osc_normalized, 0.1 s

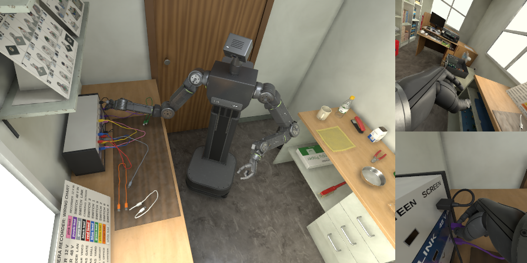R 235 -807 131, 31 -66 -69, -91 -41 -1, 1, tips 11 30 104, 13 49 105, 6 38 53, -8 35 48, -18 34 43. L 501 181 202, 56 -74 -37, -76 -64 11, 13, tips 13 -21 104, 13 -57 105, 5 -36 63, -8 -34 55, -18 -33 50. Base. Camera 1190 46 1282, -64 -12 -76, -28 96 8

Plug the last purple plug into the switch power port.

[-0.001, -0.003, -0.002, -0.006, 0.002, 0.000, 1.00, 0.000, 0.000, 0.000, 0.000, 0.000, 0.000, 0.000, 0.000, 0.000, 0.000, 0.000, 0.000, 0.000, 0.000, 0.000, 0.000, 0.000, 0.000, 0.000, 0.000, 0.000, 0.67, 0.000, 0.000, 0.000, 0.000, 0.000, 0.000, 0.000, 0.000, 0.000, 0.000, 0.000, 0.000, 0.000, 0.000, 0.000, 0.000, 0.000, 0.000]
